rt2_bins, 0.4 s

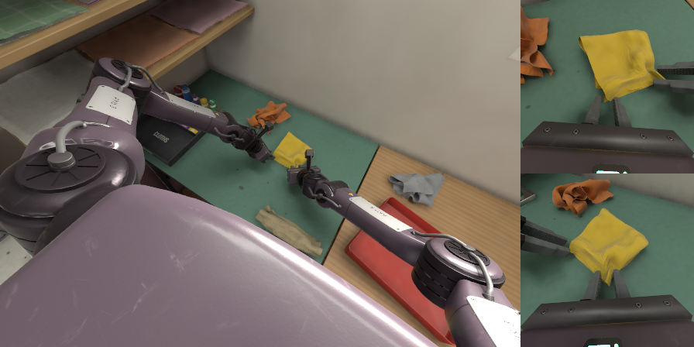R 559 175 29, 54 49 -68, 67 -74 0, 22. L 554 298 31, 49 -26 -83, -47 -88 -1, 22. Base. Head 35 59. Camera 112 42 744, 41 29 -86, 57 -82 0

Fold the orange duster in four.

0 112 113 136 127 130 126 205 114 136 136 128 130 132 204 128 128 128 128 128
